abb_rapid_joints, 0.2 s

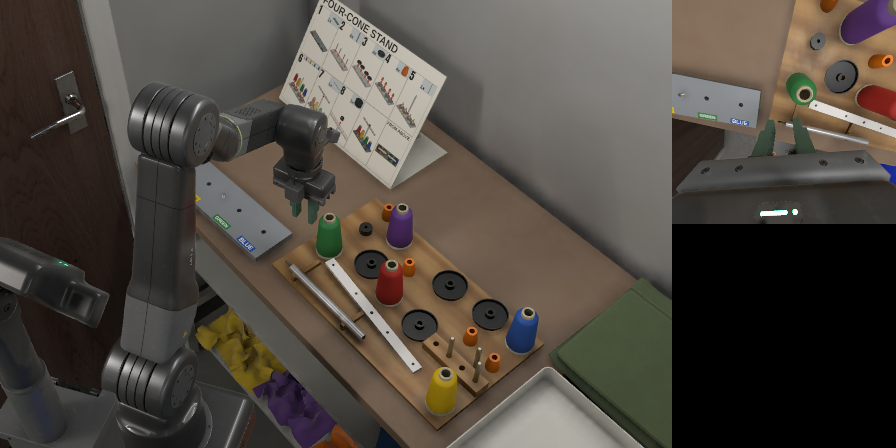R joints 7 30 91 0 58 7, 507 -117 141, 1 1 -100, -25 -97 -1, 25. Torso joints 418. Base. Camera -595 -490 1469, 63 18 -76, 28 -96 1
MoveAbsJ [6.8,30.3,90.9,0.4,58.4,7.2], vmax, fine, tool0;
g_MoveTo 25.2;
Set_torso [417.6];
Set_base [0.0,0.0,0.0];

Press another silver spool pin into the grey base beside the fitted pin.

MoveAbsJ [13.5,29.4,92.1,0.5,58.2,6.0], vmax, fine, tool0;
Set_base [-0.2,0.1,0.0];
